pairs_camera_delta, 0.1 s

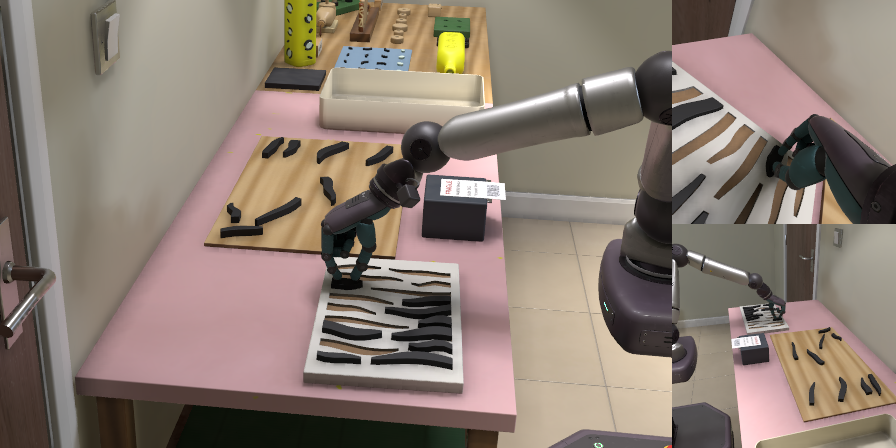R 15 75 1566, -3 91 42, -100 -4 2, 4, tips 15 32 124, 16 59 125, 7 43 73, -10 40 65, -21 39 58. Base. Camera 774, 2 -91 -42

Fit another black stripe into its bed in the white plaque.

position x=+3 y=+7 z=+3 rotation rx=+0.5 ry=-0.1 rz=-0.6 grip=-1 thumb thumb_x=+0 thumb_y=+1 thumb_z=+0 index index_x=+0 index_y=+1 index_z=+0 middle middle_x=+0 middle_y=+0 middle_z=+0 ring ring_x=+0 ring_y=+0 ring_z=+0 little little_x=+0 little_y=+0 little_z=+0 | base forward=+0 left=+0 turn_left=+0.0
